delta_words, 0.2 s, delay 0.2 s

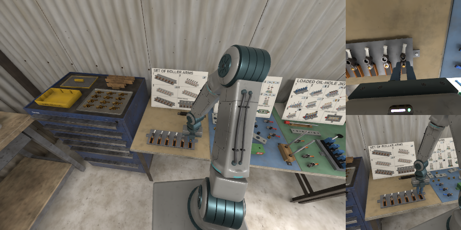R 112 714 430, 0 100 -1, 99 0 -13, 14. Base. Head -4 48. Camera 756, 0 74 67, 100 0 0

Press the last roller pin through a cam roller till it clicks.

R up 12 near 1 tipaway 0 B500500500
